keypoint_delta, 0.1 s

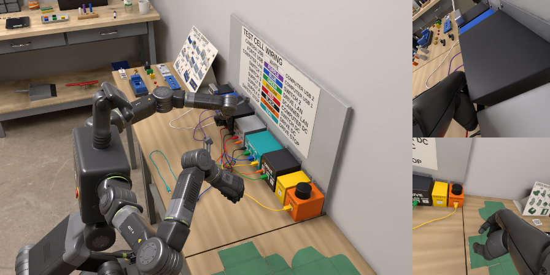R 83 942 956, 5 97 26, 98 0 -18, 11, tips 15 28 124, 15 66 126, 7 43 74, -10 40 66, -21 40 59. L 107 1153 1632, 18 98 -6, 43 -14 -89, 0, tips 16 -36 105, 18 -58 108, 6 -45 63, -10 -43 56, -22 -42 51. Base. Camera 1183, 0 59 81, 100 0 0

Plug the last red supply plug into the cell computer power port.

R501500500495501502504501500t499500500i500500500m500500500r500500500l500500499 L502501501502498495498500503t501502501i501500500m500500500r500501500l500500500 B500500500
